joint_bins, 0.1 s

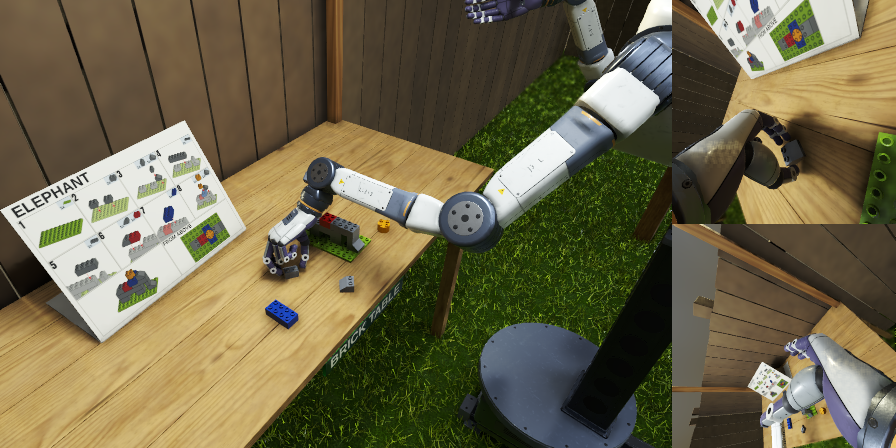R joints 32 33 -10 133 -120 66 -63, 498 -83 482, 17 98 7, 90 -12 -41, 96, tips 15 -12 123, 21 106 124, 4 106 125, -13 107 122, -28 104 102. L joints 25 40 -16 67 2 -81 56, 534 579 25, -25 14 -96, -49 -87 0, 40, tips 15 -19 124, 24 -74 125, 6 -74 125, -10 -40 66, -22 -39 59. Torso joints 754. Base. Camera -49 1059 735, 53 -58 -62, -73 -68 0

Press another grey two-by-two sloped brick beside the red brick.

128 128 128 128 128 128 128 255 128 128 128 128 128 128 128 128 128 128 128 128 128 128 128 127 128 128 128 128 128 128 86 128 126 128 128 130 128 128 130 128 128 128 128 128 128 128 128 128 128 128
